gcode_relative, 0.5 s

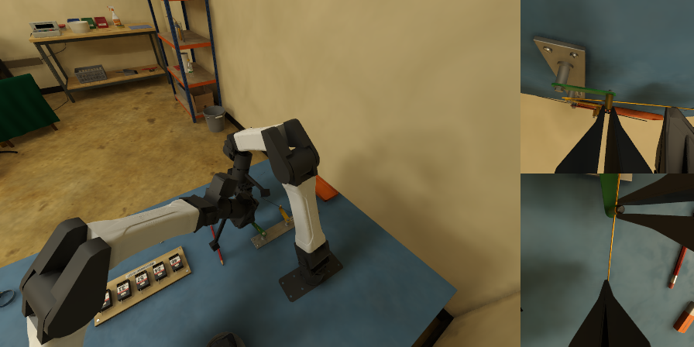R 358 -221 893, -13 31 -94, -31 89 34, 0. L 283 -213 906, 7 -77 -63, 100 9 1, 7. Camera -88 -40 1501, 64 -36 -68, -49 -87 0

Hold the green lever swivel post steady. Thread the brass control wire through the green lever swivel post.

T1 G91 G1 X-0.7 Y0.0 Z-0.9 A0.0 B0.0 C0.0 S15.2
T2 G91 G1 X0.0 Y0.0 Z0.0 A0.0 B0.0 C0.0 S0.0
